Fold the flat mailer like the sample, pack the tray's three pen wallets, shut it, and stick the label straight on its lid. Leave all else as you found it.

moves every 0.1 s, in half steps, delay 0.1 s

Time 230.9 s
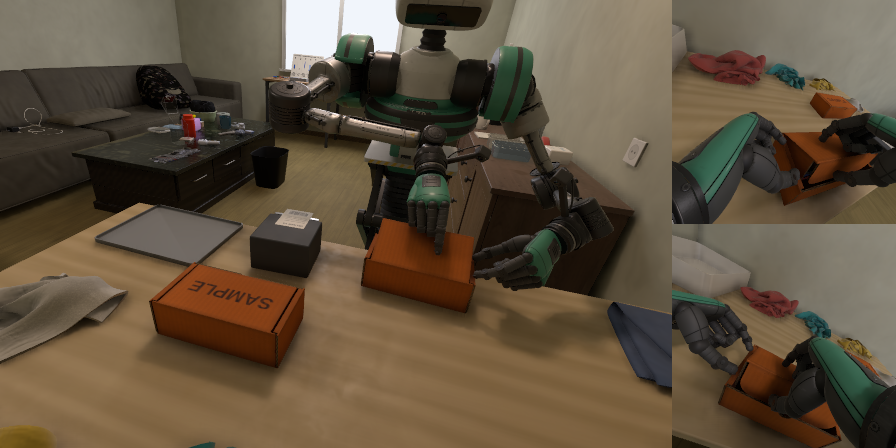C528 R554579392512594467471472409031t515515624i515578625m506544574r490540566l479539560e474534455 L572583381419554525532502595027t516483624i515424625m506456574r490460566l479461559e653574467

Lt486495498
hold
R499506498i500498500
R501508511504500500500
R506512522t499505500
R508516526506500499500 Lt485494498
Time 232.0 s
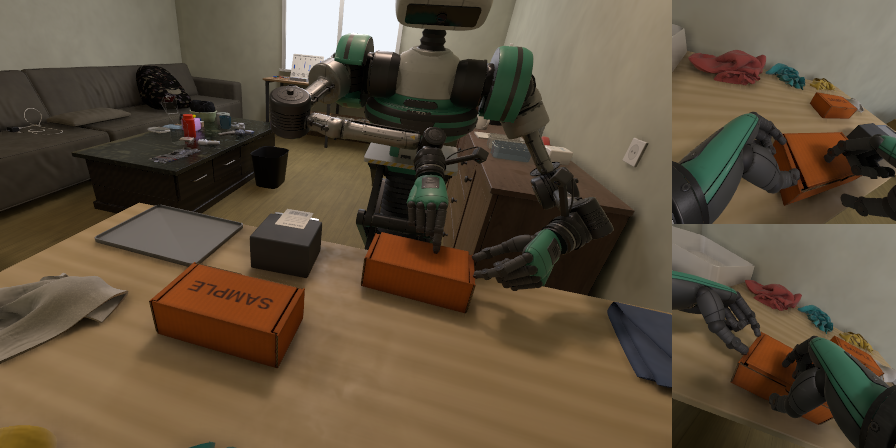C528 R556583400512595470470475408029t514517624i515578626m506544574r490540566l479539560e474537456 L572583381420554526531502595028t516483624i515424625m506456574r490460566l479461559e653574467

R501520502 Lt484494497
R501516497502500499500 Li498500500
Ri500498500
Lt484494498
Ri501497501 Li498501501
hold
Rt500502500 L497528499
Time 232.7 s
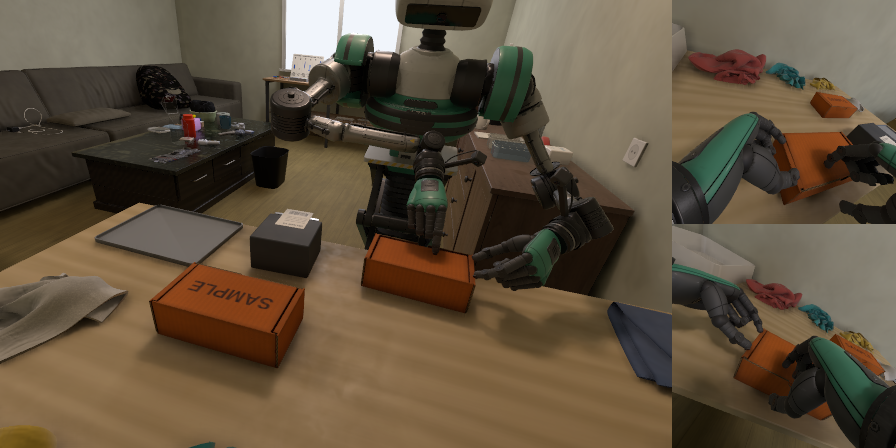C528 R557585401512594469470474408029t515516624i515577625m506544574r490540566l479539560e475538456 L572583381420554526531502595028t516482624i515423625m506456574r490460566l479461559e653574467

Rt500505500i500494500 L499516498t484494498
Ri500495500 L503498498
R499502494t500504500e499490498 L517472490495508491500
R498484497t500504499i501494499e496482498 L534444483487516489500t494499499i500501500
R482452496498496501500t501510498i502487498m500500497r500500498l500501498e479470503 L546432476483524487500t510504502i501501500
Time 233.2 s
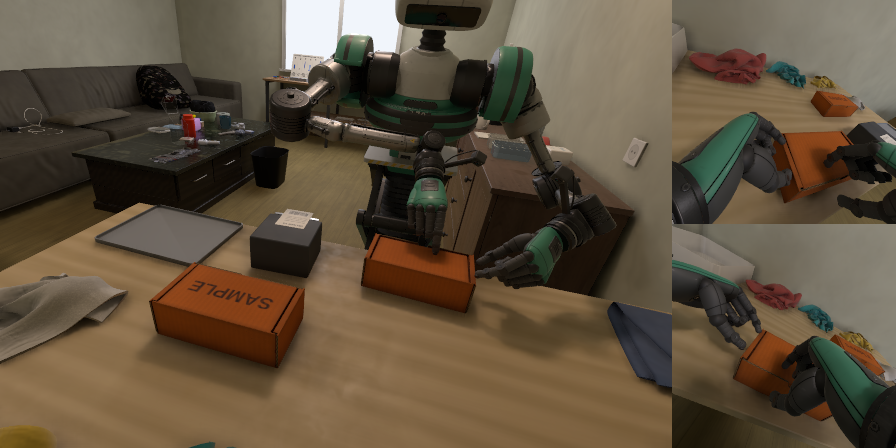C528 R556584400512594470470474408023t515521624i515575626m506544574r490540566l479539560e474538456 L573582381422556527533501594022t502477623i513423626m506456574r490460566l479461559e654573466

R462422498489492504500t501518496i502481495r500500497l501500497e457458513 L548444475482526485500t512505502
R434422501478488510500i502484496m500500497l501501497e430454531 L546456472479526484500t510504501
R416442502473484513500t499493502i498509502m500500502r500500502l500500502e416460550 L544462468479526484500t505502500
R404472502469482515500i498515504r500500502l500500502e409474570 L545470465479528484500
R402488498468482513500r500500502e410484584 L543474462479528484500
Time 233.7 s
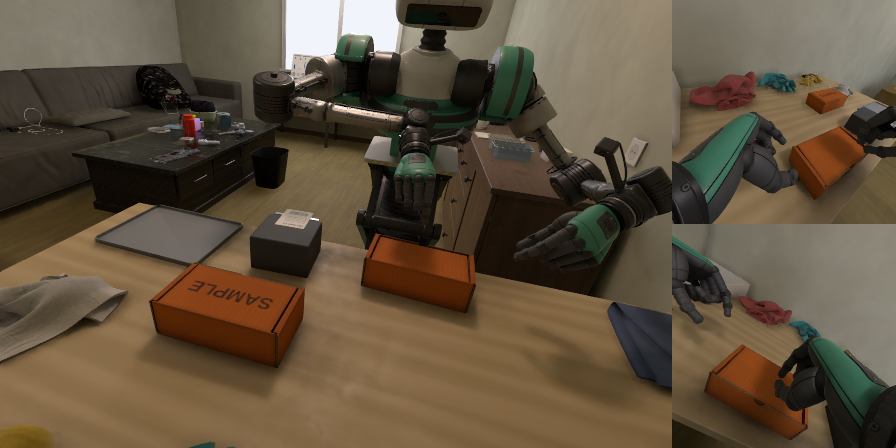C528 R547571400510592461478464409000t516537621i517555621m506544571r490540563l479539557e462529462 L584569375434569531551510586026t513482624i514424626m506456574r490460566l479461559e657564454

R401502499467482514500m500500502r500500501l500500501e417492593 L542480460479526484500
R402508501467482514500m500500501e427498602 L542486460481526483500
R403508503467482514500e437500607 L542488457481526483500
R407512502468484513500e448500603 L538492458479524484500
R436512502480488509500 L524498473487516489500
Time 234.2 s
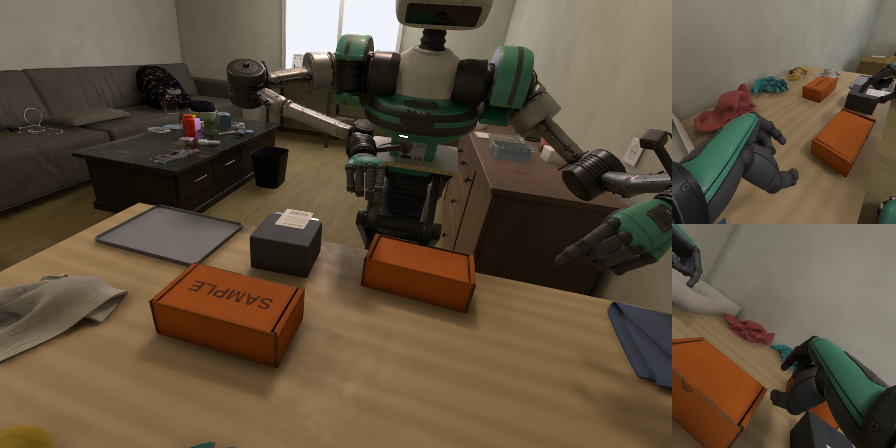C528 R520568399506577436500436423020t515522624i515571626m506543574r490540566l478539560e442526486 L597564364454583531573515567027t514482624i514424626m506456574r490460566l479461559e653554441

L509500488
R497500499 L503502498499502498500
hold
L500500500
hold
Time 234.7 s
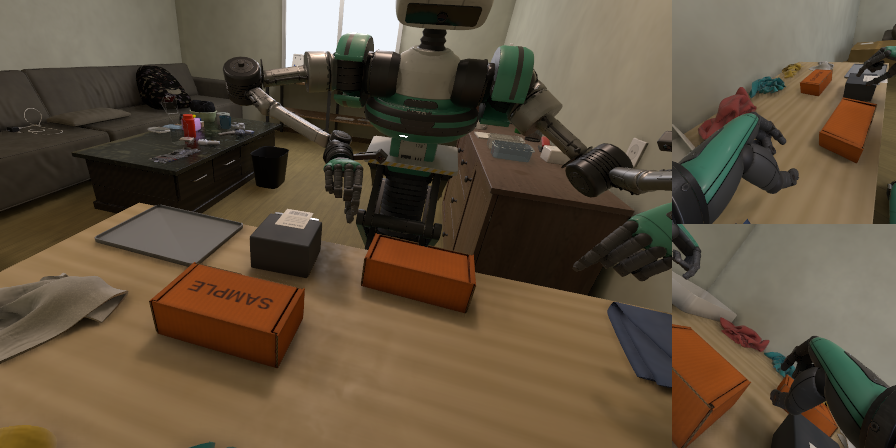C528 R512569399506571430507430429020t515522624i515571626m506543574r490540566l478539560e438526495 L600564360461587529579515560027t514482624i514424626m506456574r490460566l479461559e651551437

hold
R501498502 L499498503
R502496503
L499498503
hold
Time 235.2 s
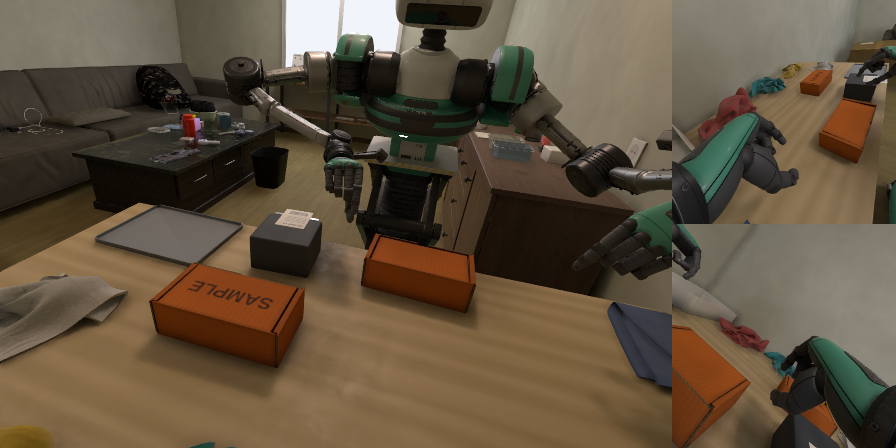C528 R512569399506571430506430429020t515522624i515571626m506543574r490540566l478539560e438526495 L600564360461587529579515560027t514482624i514424626m506456574r490460566l479461559e651551437

hold
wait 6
B496500493
B487499477
R499500503 B475498458
R498496508 B467497443
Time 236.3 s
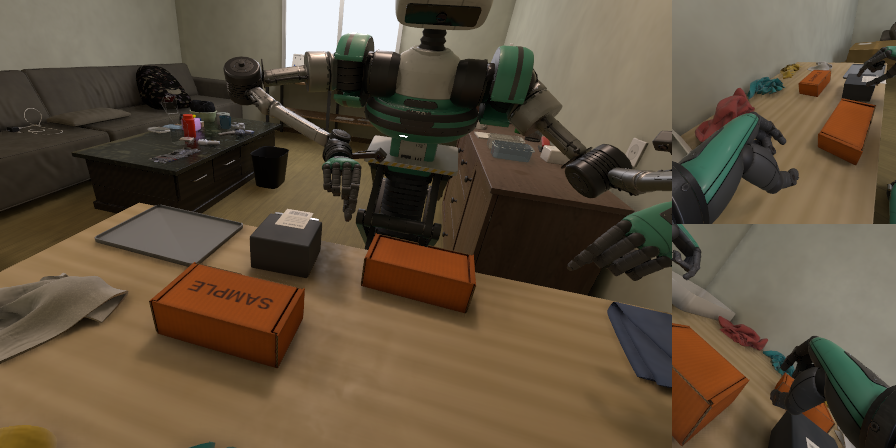C528 R511569401506571430506430429020t515522624i515571626m506543574r490540566l478539560e438526500 L598564360461587530579515559027t514482624i514424626m506456574r490460566l479461559e650551437

B463497436
B464497436
B468497445
B477498460
B489499480
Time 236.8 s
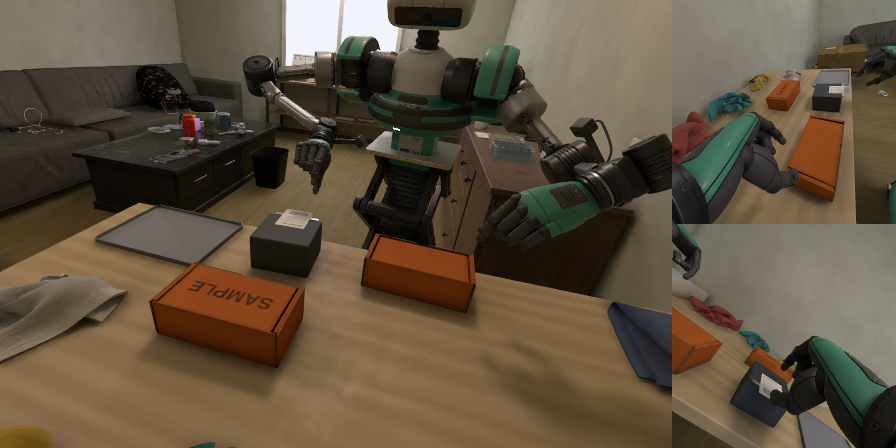C528 R491569434490571430490430430020t515522624i515571626m506543574r490540566l478539560e441526543 L567563376468587537590515540027t514482624i514424626m506456574r490460566l479461559e635551438

hold
hold
R499502494500500500500
R501498502
hold
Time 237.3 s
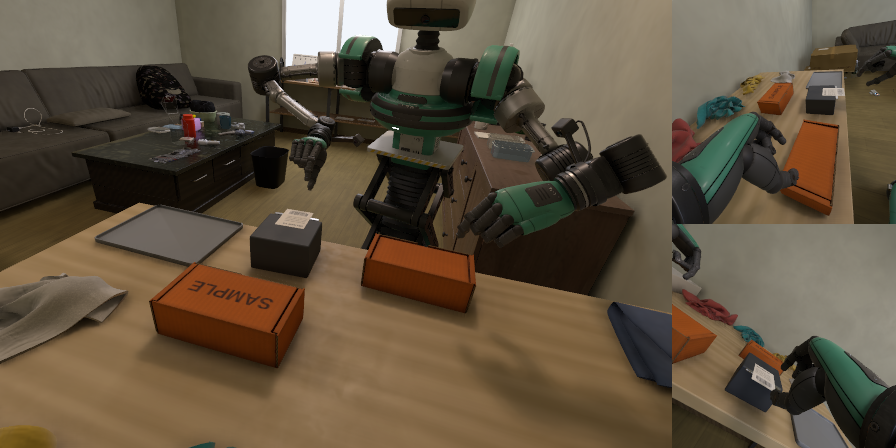C528 R488569438488571431488430430020t515522624i515571626m506543574r490540566l478539560e442526550 L563564377470587539592515537027t514482624i514424626m506456574r490460566l479461559e633551438

hold
hold
hold
hold
hold
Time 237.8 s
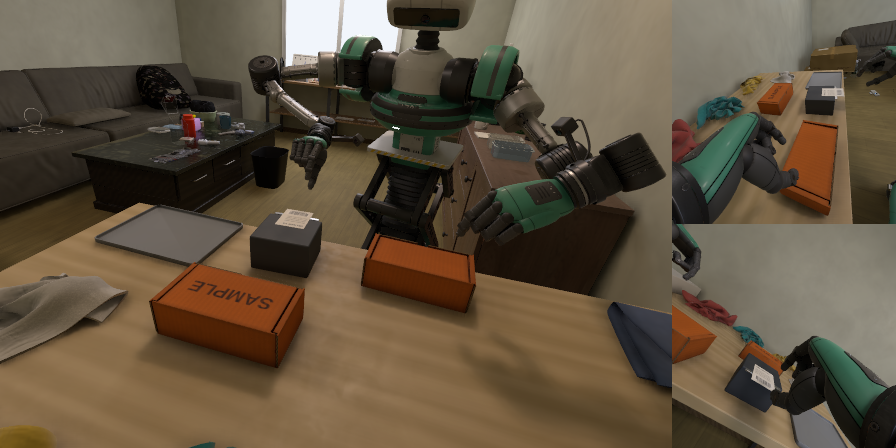C528 R488569439488571430488429430020t515522624i515571626m506543574r490540566l478539560e442526550 L563564378470587539592515537027t514482624i514424626m506456574r490460566l479461559e633551439

hold
hold
hold
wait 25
R498520488500502500500
R495540475
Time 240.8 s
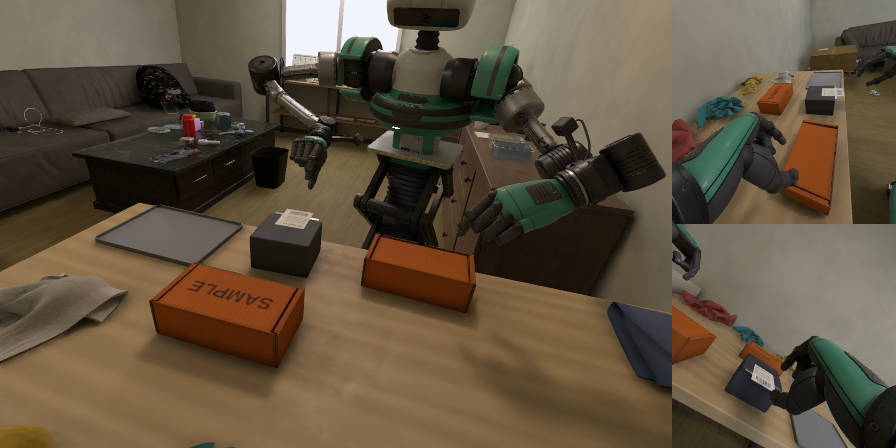C528 R488569439488571430488429430020t515522624i515571626m506543574r490540566l478539560e442526550 L563564378470587539592515537027t514482624i514424626m506456574r490460566l479461559e633551439

R494552465500502500500
R493546460
R492534458
R493520460e509506463
R494510462
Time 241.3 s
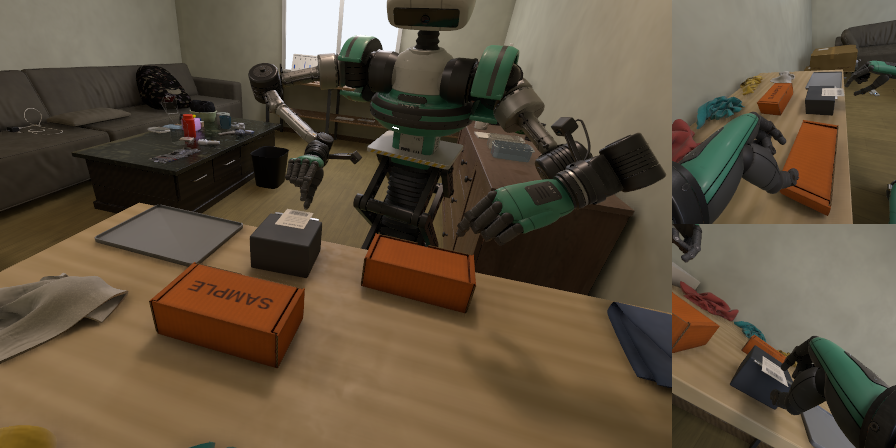C528 R487579431487571431487429430020t515522624i515571626m506543574r490540566l478539560e444532542 L563564378470587539592515537027t514482624i514424626m506456574r490460566l479461559e633551439

R494504465
R494500478
R498500492
hold
hold
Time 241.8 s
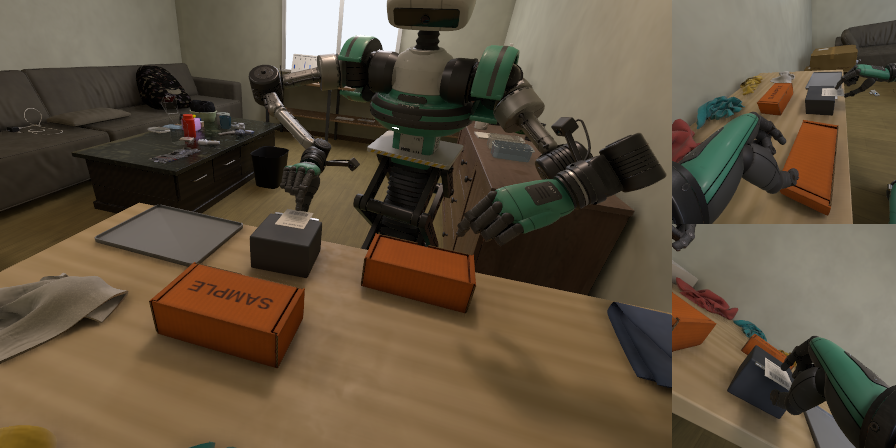C528 R485581423487571431487429430020t515522624i515571626m506543574r490540566l478539560e446532536 L563564378470587539592515537027t514482624i514424626m506456574r490460566l479461559e633551439

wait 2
Rt500506500i500494500
hold
Rt500506500i500494500
Rt500505500i500494500
Rt500504500i500494500
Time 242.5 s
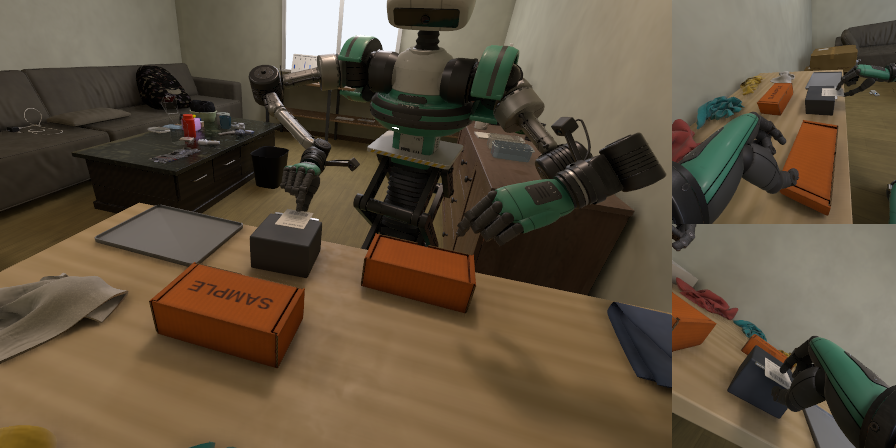C528 R485581423487571431487429430011t515528624i515565626m506543574r490540566l478539560e446532536 L563564378470587539592515537027t514482624i514424626m506456574r490460566l479461559e633551439

Rt500504500i500494500
Rt500505500i501494500
Rt500505500i501494500
Rt500505500i501494500
Rt500505500i501494500
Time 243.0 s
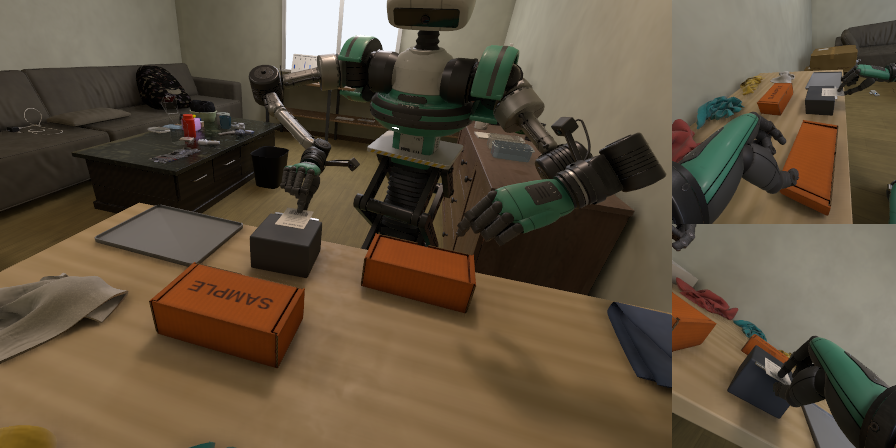C528 R485581423487571431487429430001t515534625i516557626m506543574r490540566l478539560e446532536 L563564378470587539592515537027t514482624i514424626m506456574r490460566l479461559e633551439

Rt500505500
Rt500506499i500499499
Rt500503499i500495499
Rt500507498i501490497m500500499r500500499l501500499
Rt501510496i502484495m500500497r500500497l501500497
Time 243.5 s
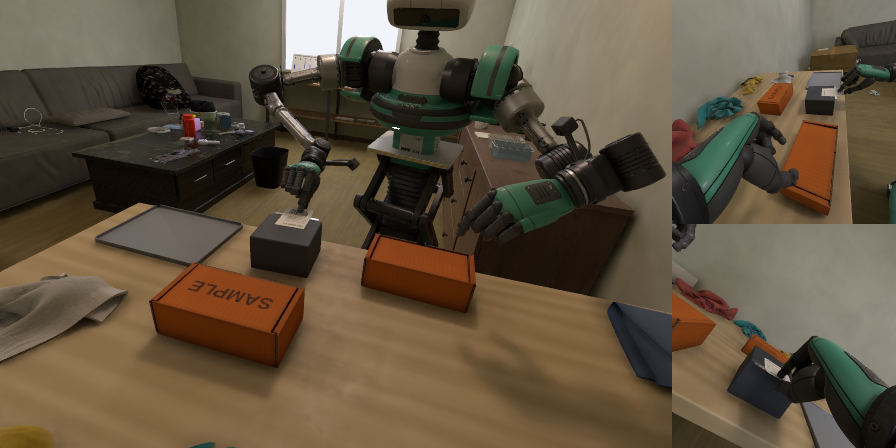C528 R485581423487571431487429431000t515538625i516555626m506544574r490540566l478539560e446532536 L563564378470587539592515537027t514482624i514424626m506456574r490460566l479461559e633551439

Rt501514495i503483494
Rm500500497r500500497
Rt501512496m500500497r500500497l501500497
Rm500500497
Rm500500497r500500497
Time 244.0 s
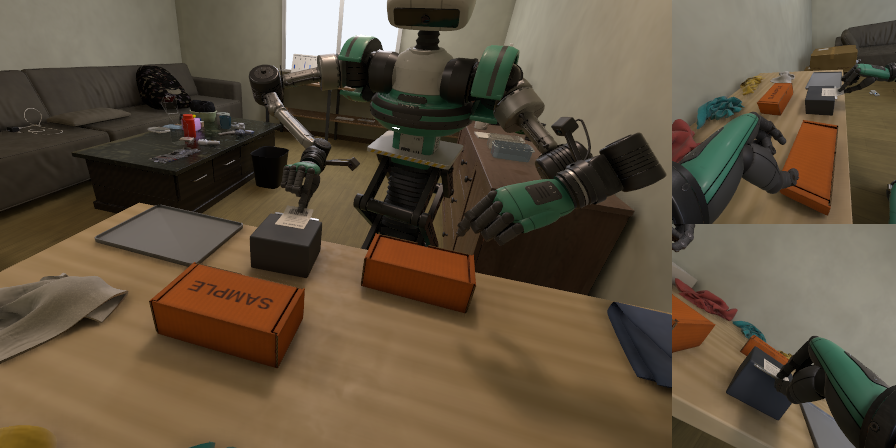C528 R485580423487570430487429431000t515540624i517553626m506544570r490540562l479539556e446532536 L563564378470587539592515537027t514482624i514424626m506456574r490460566l479461559e633551439

Rm500500497r500500497l500500498
Rm500500497l500500498
hold
Rm500500497r500501498l500501498
hold
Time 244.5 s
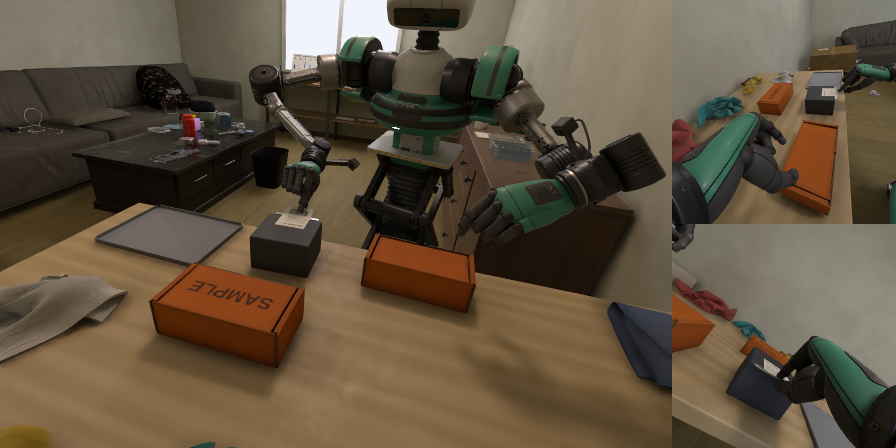C528 R485580423487570430487429431000t515540624i517553626m506544566r490540558l479539553e446532536 L563564378470587539592515537027t514482624i514424626m506456574r490460566l479461559e633551439

hold
Rm500501498r499501499l500501499
hold
hold
Rt501511496r500502499l500501500
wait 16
R504498511 L498506501491510496500
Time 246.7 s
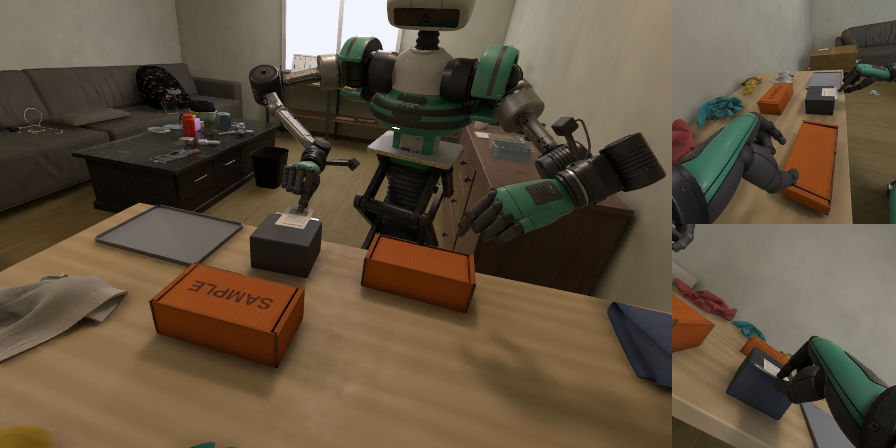C528 R485580423487570430487429431000t515540624i517553626m507545562r490543556l478542551e446532536 L563564378470587539592515537027t514482624i514424626m506456574r490460566l479461559e633551439

R505490520 L495512503482520492500
R507478533 L493516504478526490500
R507464540 L493514504476526491500
R508448542e488472535 L495516503477526492500
R509436543e488466539 L495516503477526492500
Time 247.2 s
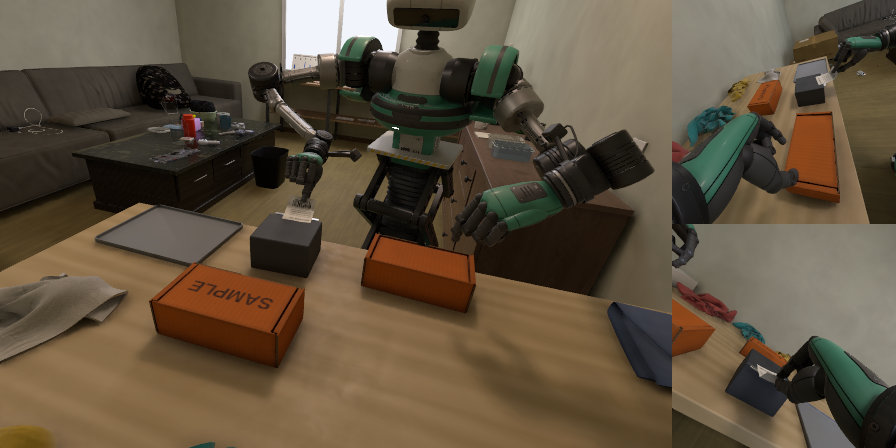C528 R486575430487571431487429431000t515541624i517551626m507545562r490543556l478542551e444530541 L562567378482594528597514518027t514482624i514424626m506456574r490460566l479461559e630550437

R508424542e490464543 L495516503478526490500
R512422533500502500500e493470532 L495516503478526490500
R538446499493504499500e503490473 L495516503478524490500
R569476463488506500500e518518409 L495518503478524490500
R589496442486508499500e534536375 L495518503476526491500
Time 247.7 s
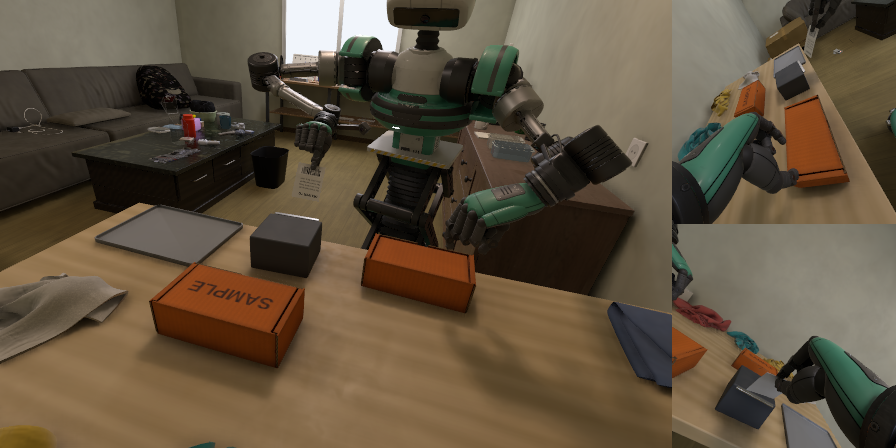C528 R492559435486569429485427433000t515541624i517551625m507545562r490543556l478542551e442523547 L561572378494599512600506494027t514482624i514424626m506456574r490460566l479461559e628549436

R592502439484510500500e550544373 L497520502479524491500
R592500439484510500500e562542379 L497510502486516496500
R591500441484510500500e573542389 L499502503495506499500
R592500443483510498500e581542399
R591500441483510498500e589538410
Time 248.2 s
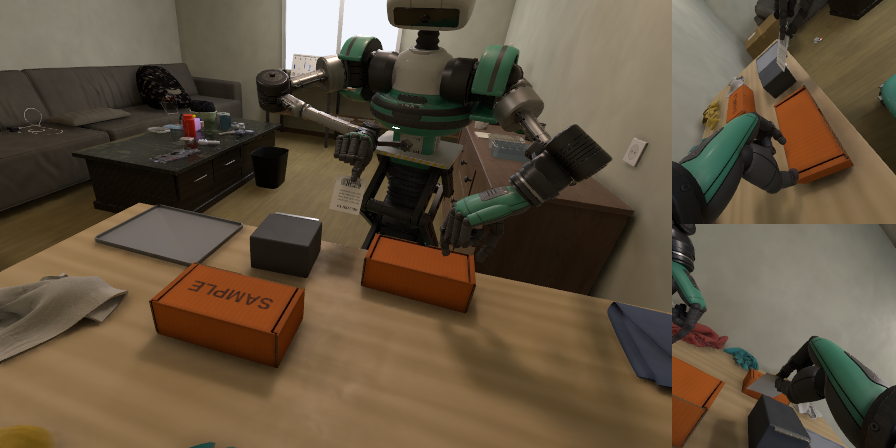C528 R514559419480559422480419445000t515541624i517551625m507545562r490543556l478542551e455533516 L561575378500600500598500480027t514482624i514424626m506456574r490460566l479461559e628549436

R591504441484510500500e596536418
R591504441484508500500e602532428
R587518443484508500500e607534441
R586528444484508500500
R582544446484508500500e620558476
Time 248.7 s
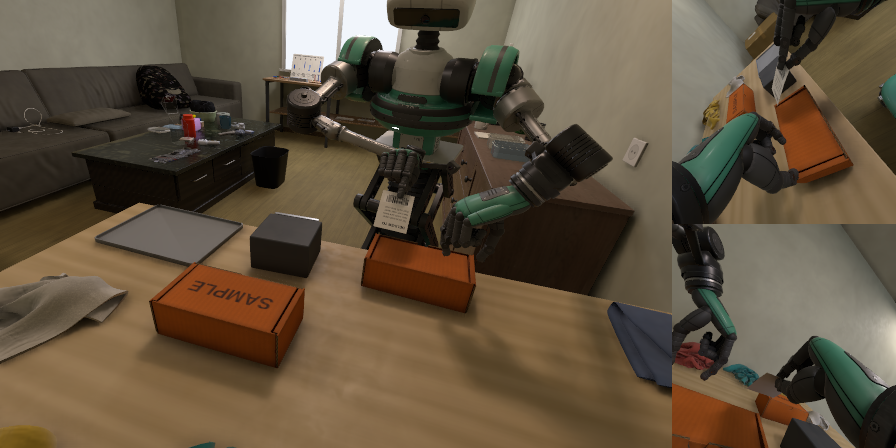C528 R536561403473547416475413458000t515541624i517551625m507545562r490543556l478542551e479542496 L561574378500600500598500480027t514482624i514424626m506456574r490460566l479461559e628549436

R576550452486506499500t502510497e617570495
R548536471e578552504
R517514490
R497502499498500501500
hold
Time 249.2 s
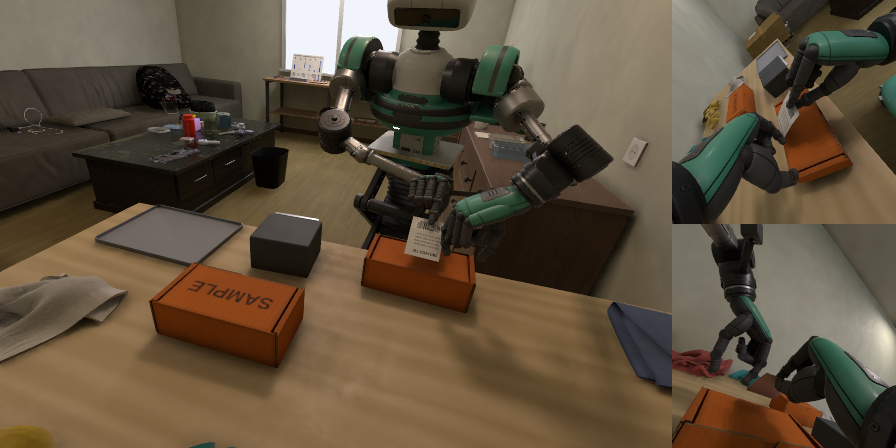C528 R549568395470541414473410466000t515541624i517551625m507545562r490543556l478542551e501554493 L561575378500600500598500480027t514482624i514424626m506456574r490460566l479461559e628549436

R500500500500500500500
hold
hold
hold
L501500502
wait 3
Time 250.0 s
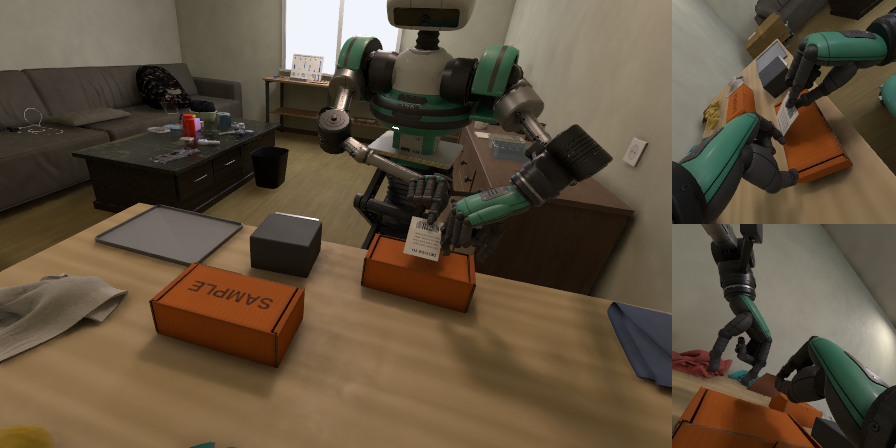C528 R549568395469541414473410467000t515541624i517551625m507545562r490543556l478542551e501554493 L561575378500600500598500480027t514482624i514424626m506456574r490460566l479461559e628549436

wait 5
R500512500501498497500e500514509 L476498507
R498524501502498496500e503526517 L454500512
R498528501502498496500t503510496e505528518 L443502517
R499524503e506522515 L449502515
R503524505e508520514 L457504513
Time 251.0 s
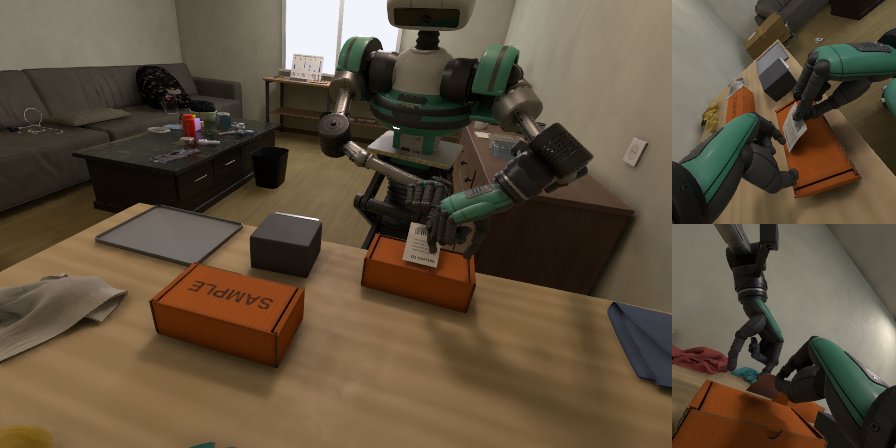C528 R548572395471542414472411465000t515541624i517551625m507545562r490543556l478542551e502558495 L554575380500600500598500480027t514482624i514424626m506456574r490460566l479461559e625550436

R503526510e509522516 L465506511
R503524510e507522517 L469516511
R503522510e506520515 L475528509
R502514508e505512509 L484534504
L496530500
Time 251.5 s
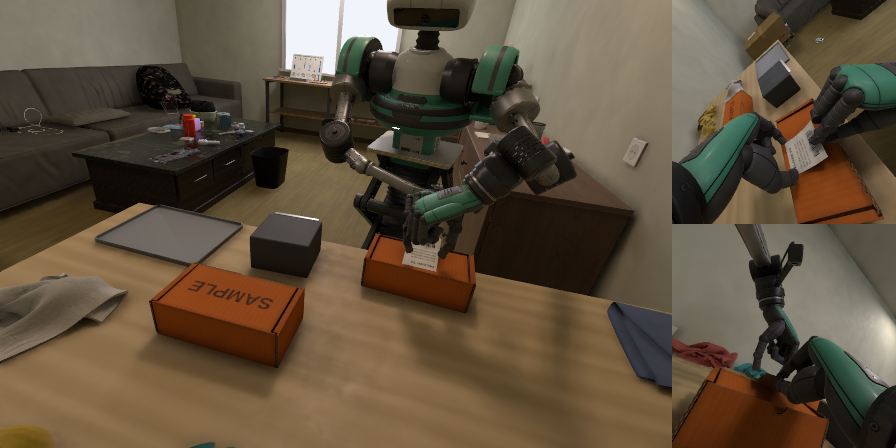C528 R549578397472542414472411465000t515540624i517550625m507545562r490543556l478542551e504563499 L545578383500600500598500480027t514482624i514424626m506456574r490460566l479461559e620552436

L500524500
R500500500 L501520502
hold
Lt501495500i501505500
Lt501490500
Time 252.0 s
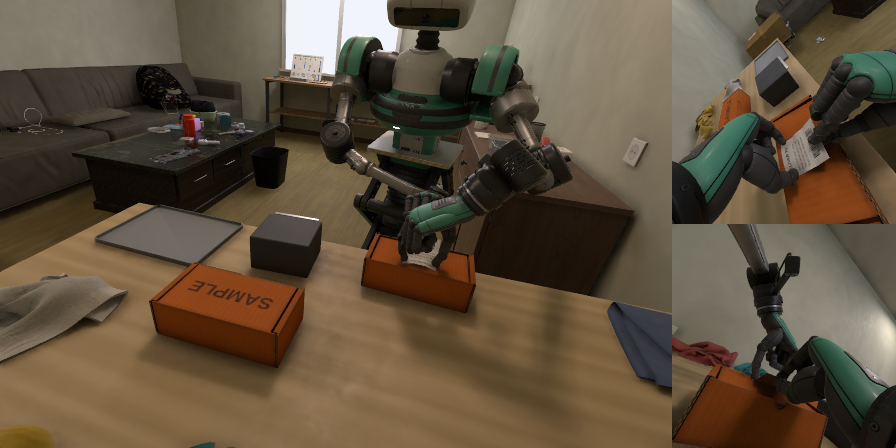C528 R549579398471542414472410465000t515540624i517550625m507545562r490543556l478542551e504563500 L544582383499600499598501480026t514482624i514425625m506456574r490460566l479461559e620553437

Lt501500500i501505500
Li500506500
Lt500501500
Li500506500
R498502497 Li501507500
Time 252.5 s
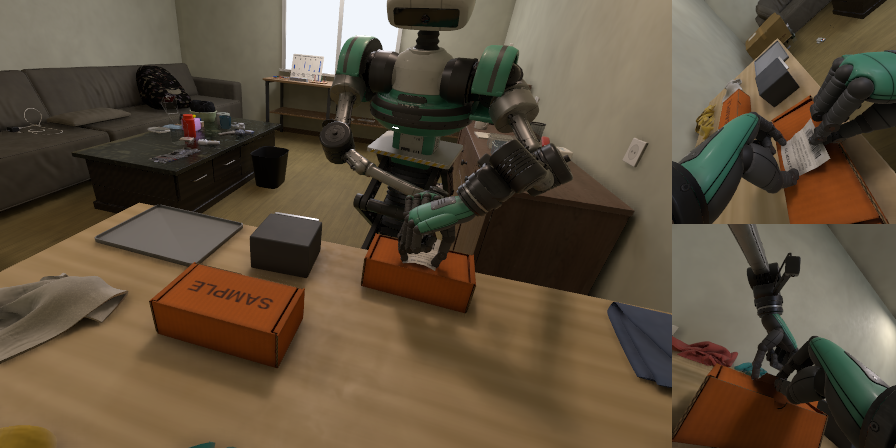C528 R549579398471542414472411465000t515540624i517550625m507545562r490543556l478542551e504563500 L543582383498600499598501480026t515482624i514427626m506456574r490460566l479461559e620553437

Li501507500
Lt501493499i502509498m500500499
Lt501489498i502512497m500500497r500499498l500500498
Li502511498r500500497
Lt501491499m500500497l500500497
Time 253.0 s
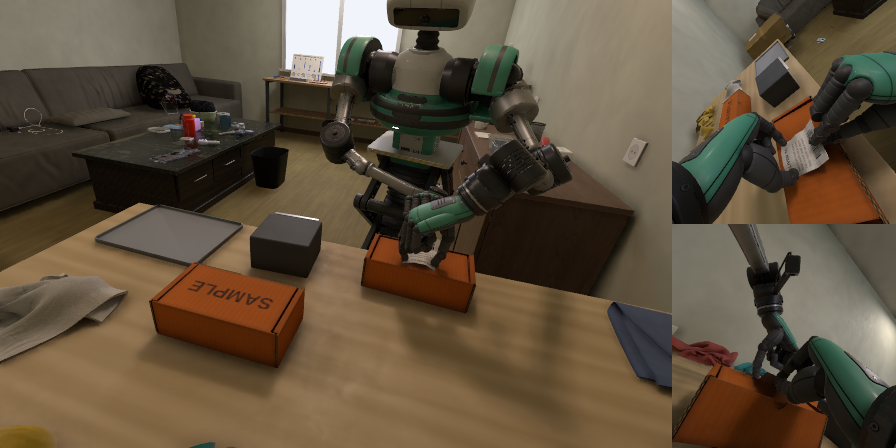C528 R549579398472542414472411465000t515540624i517550625m507545562r490543556l478542551e504563500 L543582383498600499598502480024t515481624i515428626m507456573r490460565l479461559e620553437

R500500496t502505499i501494498 Lm500500497r500500498l500499498
R501500495t500501500i500501500e505506504
Rt500499500e507510508
Rt501498500i500501500
R501498497t501497500i500502500
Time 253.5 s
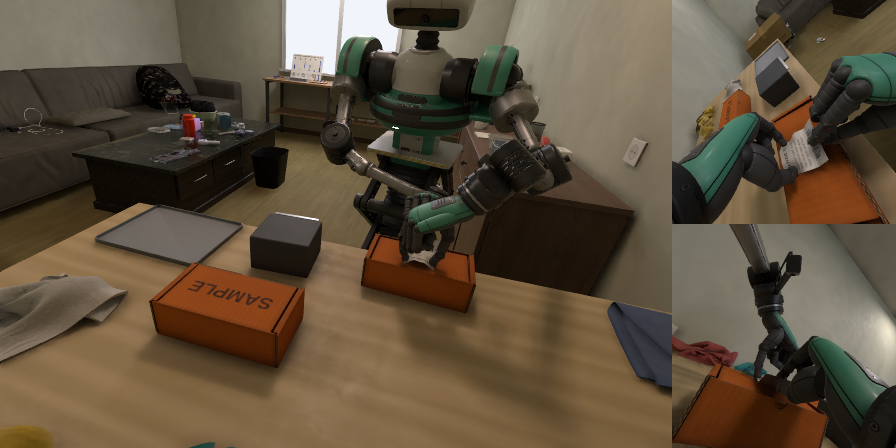C528 R549579397471542414472411465000t515540624i517552626m507545562r490543556l478542551e505564500 L543582383498600499598501480021t515479624i515429626m507456569r491460562l478460556e620553437

R501496497t501497500i500503500e500504504 Lr499499499
Rt500491500i498510500m500499504r500499504l501498502
Rt500489500m500499507l500499503
Rt500489500m500499505r500498507l501498506
Rt500493500m500498505l500500504
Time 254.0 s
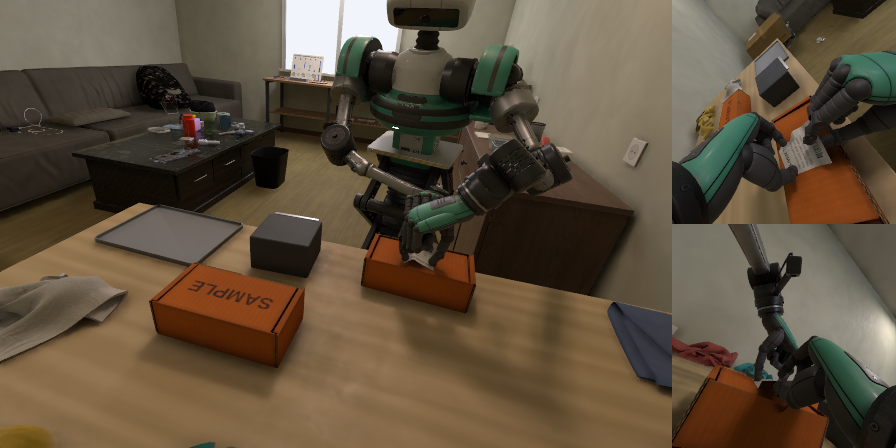C528 R549578397471542414472411465005t516531624i516559625m507544566r490542559l478540553e505565501 L543582383499600499598501480019t515477624i515429626m507456569r490459561l478460556e620553437

Ri500501500m500500505r500500503 Ll501500499
R503498501t499499500r500500502l500500502 Lt500497499i501511498
R505494509503500501500t499501500m500501504r500500502 Lt500496499i502512498m500500499r500500499
R506490519t499502500 Lt500495499i502513497m500500498r500500498l500500499
R510486534r500500502l500500501 Lt500494499i502512497r500499498l500500498
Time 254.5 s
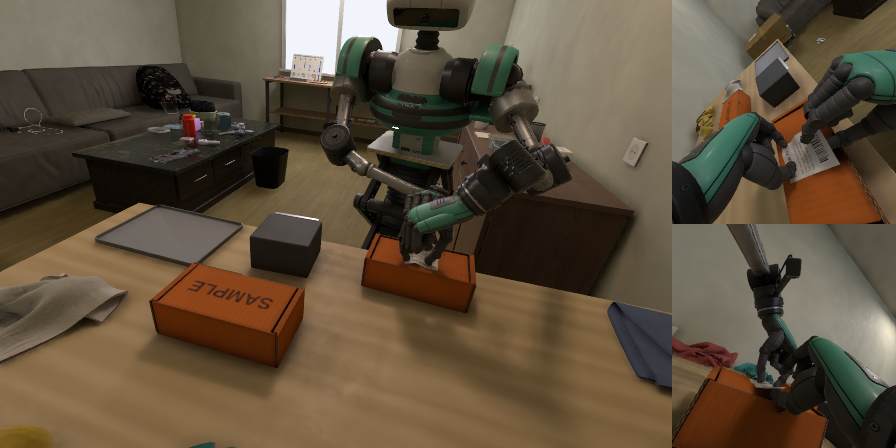C528 R549578398471543414472411465013t515524624i515562625m507543573r490541564l478540558e505565501 L543582383498600500598502480011t516471623i515434625m507456569r490459561l479460555e620553437

R513482548t500503500r500499501 Lt499498500i500506499m500499498
R504472567t500504500 Lt498501501i500501500m500499500l501500500
R483462579 L502508499t498501501i499500501m500500501r500500501
R461452577t500503500l501499501e431502528 L502498499t499499500i500501500
R449446568e425494526 L503486501t499497500i500502500m500500499r500500499l500500499
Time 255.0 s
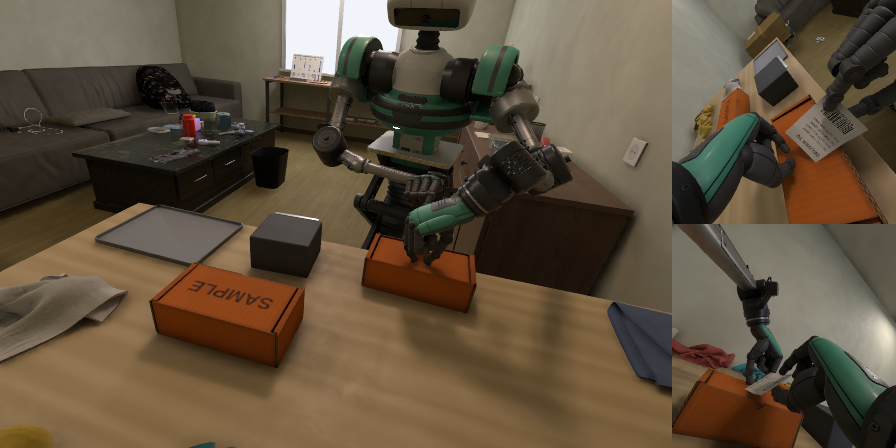C528 R550572411472543414472411464010t515528624i515562625m507543574r490540566l478540559e498568506 L544583383499600500598501480002t517467622i516443623m507456567r490458559l479460554e620553437

R439448551e426488528 L502478499t499497500i500501500m500500497r500499497l500499498
R438458537t499501500e436488529 L502478499t499506502i499491502m499500506r500501506l500501505
R457474522t499500500 L500486500t499507502r500502507
hold
Lm500500502r500500502
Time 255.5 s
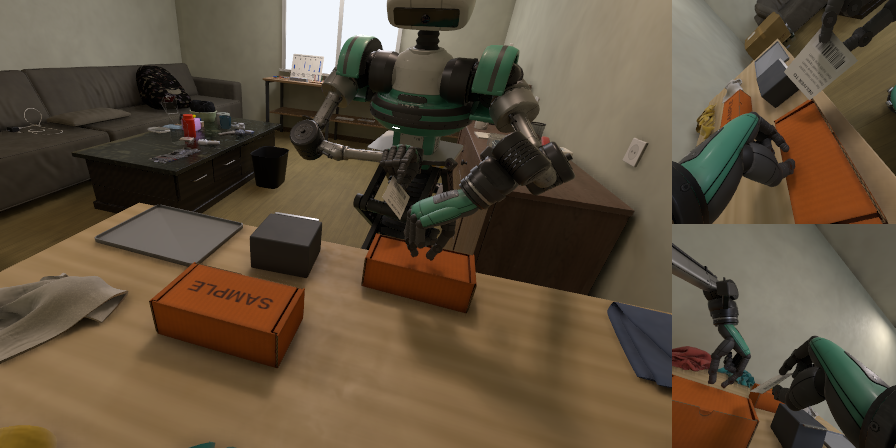C528 R538562423472543414472411464008t515530624i515562625m507543574r490540566l479539560e481566513 L544579383500600500598500480004t515467623i516440624m506457569r490459561l479460556e620552436

Rt500499500 Lm500500502r500500501
R500500500 Lm500500501
hold
R499500503t501499500 L500500500
R501502502497500499500
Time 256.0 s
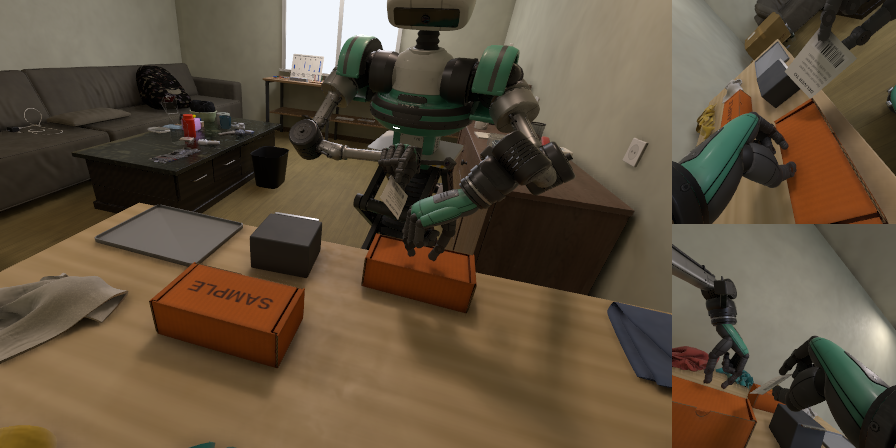C528 R537561424471543414472411464009t514529624i515562625m507543574r490540566l479539560e481566513 L544579383500600500598500480011t515472624i515435625m506457574r490460566l479461559e620552436

R500502500
R500500500500500500500
hold
hold
L500500500
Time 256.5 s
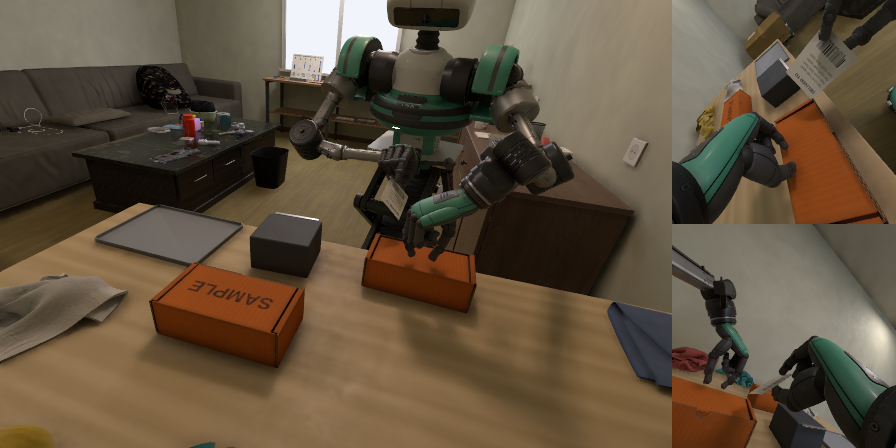C528 R537561424471543414472411465010t515528624i515562625m507543574r490540566l479539560e481566513 L544579383500600500598500480011t515472624i515434625m506456574r490460566l479461559e620552436

Rt500501500
hold
R501500502
hold
hold
hold
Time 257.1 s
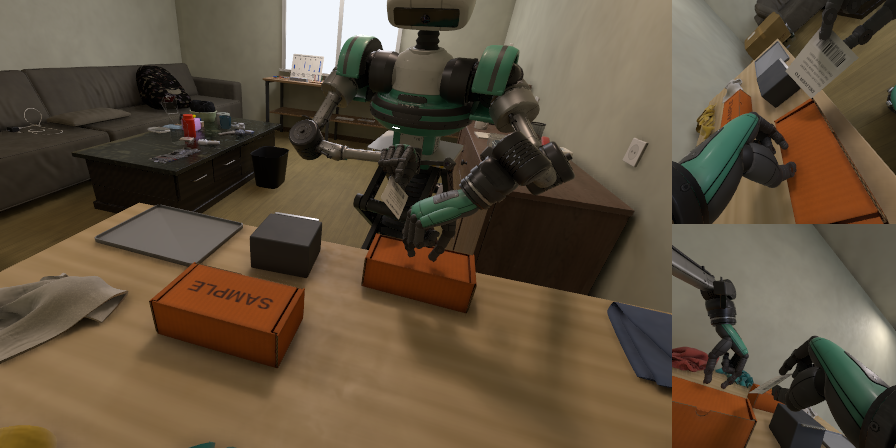C528 R537562424471543414472411465009t515529624i515562625m507543574r490540566l479539560e481566513 L544579383500600500598500480011t515472624i515434625m506456574r490460566l479461559e620552436

Ri500496500 L520488495
R501500497i501495500 L541478488
R509502479i501495500 L556478484
R520506459i501495500 L557486483
R524508445i500495500 L560490484
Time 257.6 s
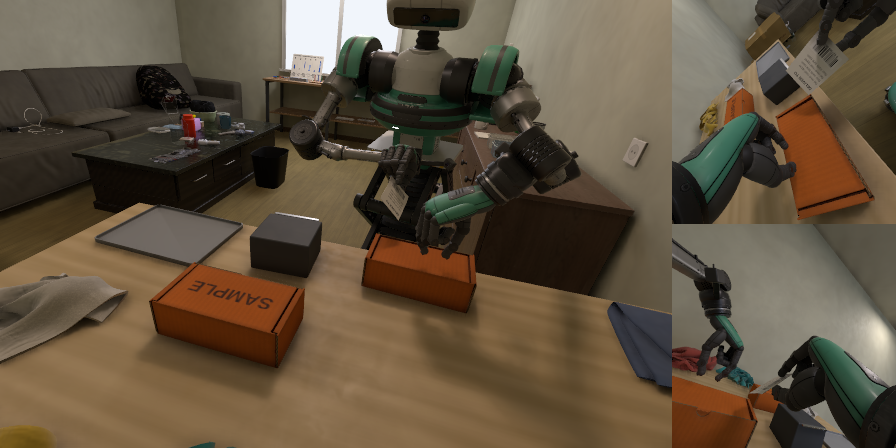C528 R537562422471543414472411465007t515529624i516558626m507543574r490540566l479539560e482566513 L551576381500600500598500480011t515472624i515434625m506456574r490460566l479461559e623550436

R525508442i500495500 L556494484
R524508445t500502499i500498499e538490469 L536496491
R525510447t500507499i501495498m500500499r500500499l500500499e538488469
R524510445t501511497i502492496m500500497r500500497l500500497
R524510445t501512497i502490496l501500497
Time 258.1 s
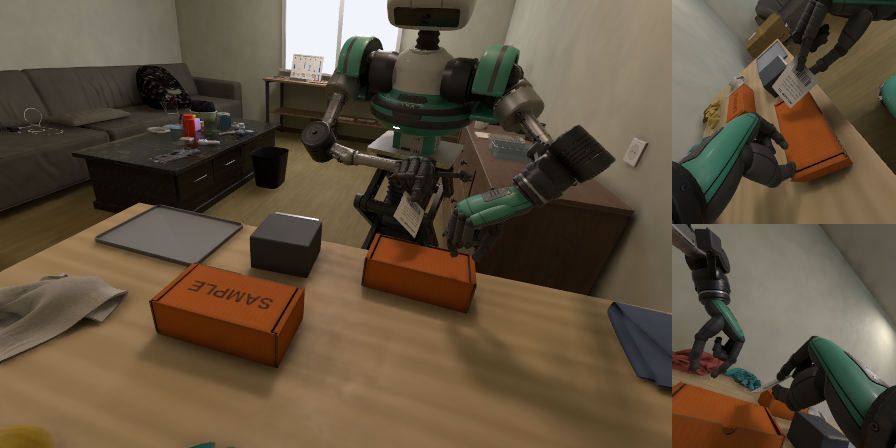C528 R543564408471543414472411465002t515531624i517552625m507543574r490540566l479539559e492565505 L561575378500600500598500480011t515472624i515434625m506456574r490460566l479461559e628549436

R524508445i501493497m500500497r500500497
R523508448t501508498i501493497m500500497r500500497l501501497
R515504466m500500497
Rm500500497r500500497
Rt501506498i501494498m500500497r500500497l500500498
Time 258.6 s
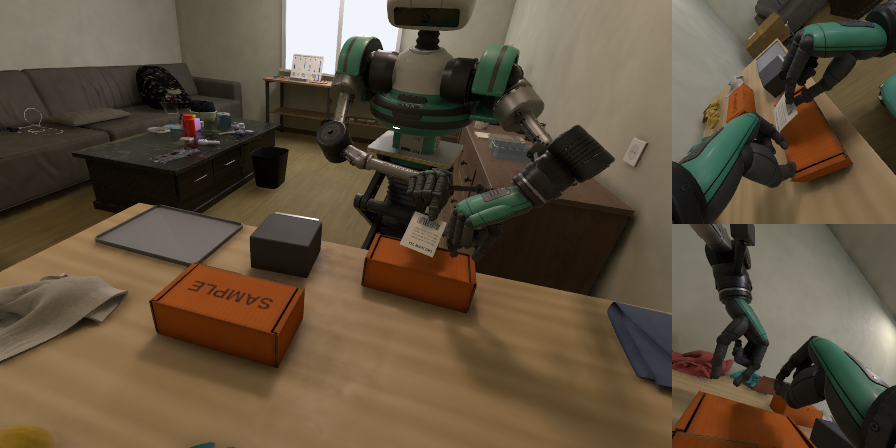C528 R549566395471543414472411465000t516537623i518548623m507543569r490540561l479540555e503562499 L561575378500600500598500480011t515472624i515434625m506456574r490460566l479461559e628549436

Rt500502500i500498500m500500497l500500498
Rt500501500i500499500m500500497r500501498l500501498
R500504500500496496500t500501500m500501498 L490500503
R496512500499490487500r499502500l500501500 L474500508
R491518500501486481500t500503499i500497499m500501501 L461500513
